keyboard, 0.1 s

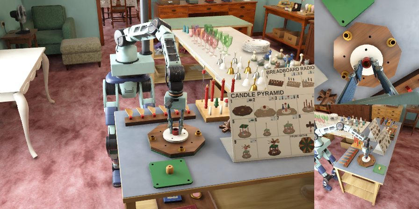R 74 727 1176, 1 100 0, -98 1 20, 29. Base. Camera 794, -1 45 89, 100 2 0

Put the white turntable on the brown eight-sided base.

> f2 x10
